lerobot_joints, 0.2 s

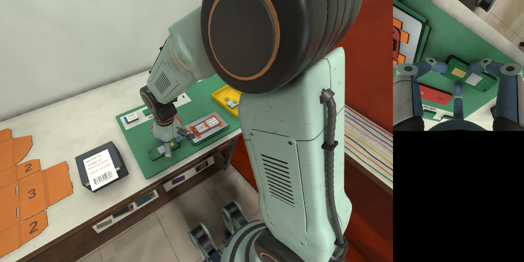R joints -9 14 117 -3 38 -79, 395 65 813, 0 0 -100, -1 100 0, 45, tips 0 -31 133, 27 15 132, -27 15 132. Torso joints 144. Base. Camera 46 171 1384, 50 -32 -81, -53 -84 0
{"j1.pos": -9.2, "j2.pos": 13.7, "j3.pos": 116.8, "j4.pos": -3.4, "j5.pos": 38.3, "j6.pos": -78.9, "grip.pos": 32, "thumb_x.pos": 0.0, "thumb_y.pos": -30.8, "thumb_z.pos": 132.6, "index_x.pos": 26.6, "index_y.pos": 15.2, "index_z.pos": 132.5, "middle_x.pos": -26.5, "middle_y.pos": 14.8, "middle_z.pos": 132.5, "t1.pos": 143.6, "forward.pos": 0.0, "left.pos": 0.0, "turn_left.pos": 0.0}

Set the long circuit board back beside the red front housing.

{"j1.pos": -9.2, "j2.pos": 13.2, "j3.pos": 116.6, "j4.pos": -3.3, "j5.pos": 38.9, "j6.pos": -78.9, "grip.pos": 21, "thumb_x.pos": 0.0, "thumb_y.pos": -27.7, "thumb_z.pos": 131.2, "index_x.pos": 21.7, "index_y.pos": 12.4, "index_z.pos": 130.2, "middle_x.pos": -21.6, "middle_y.pos": 13.0, "middle_z.pos": 130.1, "t1.pos": 143.7, "forward.pos": -0.1, "left.pos": 0.0, "turn_left.pos": 0.0}
